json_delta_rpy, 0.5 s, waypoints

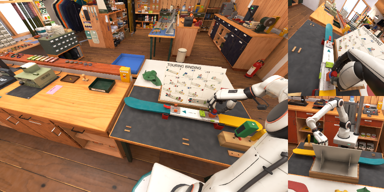R 592 -111 138, -2 -1 -100, 31 95 -1, 21, tips 21 45 177, 33 86 178, 9 88 178, -14 57 93, -30 56 84. Base. Camera 18 184 700, 66 25 -70, 36 -93 0

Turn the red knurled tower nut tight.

{"arm": {"position": {"x": -0.5, "y": 0.3, "z": 0.7}, "rotation": {"roll": 0.3, "pitch": -1.1, "yaw": -49.4}, "grip": 0.02, "thumb": {"thumb_x": 2.0, "thumb_y": 14.0, "thumb_z": -4.0}, "index": {"index_x": -1.0, "index_y": -7.4, "index_z": -2.3}, "middle": {"middle_x": -1.0, "middle_y": -7.0, "middle_z": -3.0}, "ring": {"ring_x": 0.2, "ring_y": 0.9, "ring_z": -7.9}, "little": {"little_x": 1.4, "little_y": 1.0, "little_z": -6.9}}, "base": {"forward": 0.1, "left": -0.1, "turn_left": 0.0}}
